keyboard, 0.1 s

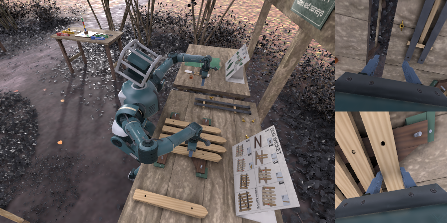R 165 868 574, 1 100 0, -25 0 -97, 49. L 329 780 1226, 0 100 0, -25 0 -97, 64. Base. Camera 922, 1 68 73, 100 -2 0

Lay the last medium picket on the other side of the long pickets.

R> f2 x10
